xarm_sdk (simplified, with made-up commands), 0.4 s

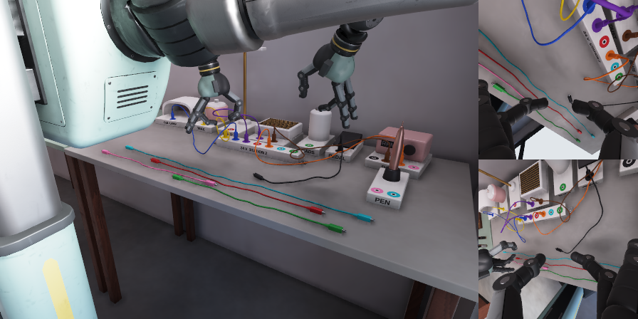R 482 -272 1022, 30 46 -84, 1 -88 -48, 40, tips 0 -30 145, 23 102 129, 0 28 146, -23 102 129. L 460 -4 925, 11 -17 -98, 72 -67 20, 33, tips 0 29 128, 23 -103 129, 0 -22 131, -23 -103 129. Base. Camera -255 -529 1180, 77 50 -39, 54 -84 -1
right.set_servo_cartesian([482.4, -271.8, 1022.0, -150.0, -15.3, -7.8])
right.set_gripper_position(268)
right.move_thumb(0.0, -29.6, 145.3)
right.move_index(23.0, 102.3, 129.4)
right.move_middle(0.0, 27.9, 146.4)
right.move_ring(-23.0, 102.3, 129.0)
left.set_servo_cartesian([460.3, -4.2, 925.5, 168.7, 2.9, 46.3])
left.set_gripper_position(226)
left.move_thumb(0.0, 29.1, 128.3)
left.move_index(23.0, -102.8, 128.8)
left.move_middle(0.0, -22.1, 130.7)
left.move_ring(-23.0, -102.8, 128.8)
base.move(0.0, 0.0, 0.0)

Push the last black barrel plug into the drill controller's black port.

right.set_servo_cartesian([482.4, -271.4, 1021.9, -150.0, -15.3, -7.8])
right.set_gripper_position(269)
right.move_thumb(0.0, -29.8, 145.2)
right.move_index(23.0, 101.4, 130.0)
right.move_middle(0.0, 28.0, 146.4)
right.move_ring(-23.0, 101.7, 129.7)
left.set_servo_cartesian([454.2, -75.8, 898.3, 174.4, 2.9, 57.0])
left.set_gripper_position(191)
left.move_thumb(0.0, 24.4, 129.1)
left.move_index(23.0, -101.8, 128.9)
left.move_middle(0.0, -21.6, 130.6)
left.move_ring(-23.0, -101.9, 128.8)
base.move(0.2, -0.1, 0.0)
